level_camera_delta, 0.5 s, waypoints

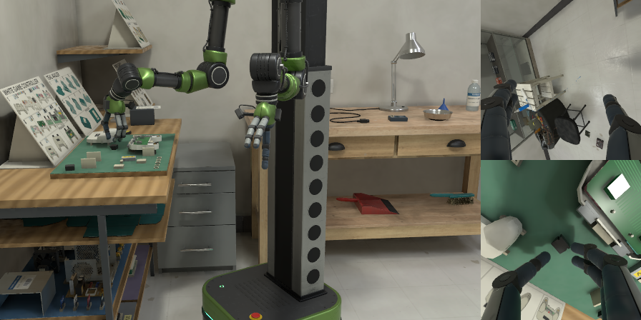R -468 407 1884, -11 99 -6, 79 5 -61, 31, tips 0 -25 146, 12 23 147, -12 23 147. L 46 343 1353, -17 81 -56, 25 59 77, 126, tips 0 75 145, 12 -74 147, -12 -74 147. Base. Camera 474, 0 26 97, 100 1 0

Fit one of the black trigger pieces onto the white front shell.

R499508501510440490499t500500500i500500500m500500500 L500500500 B500500500
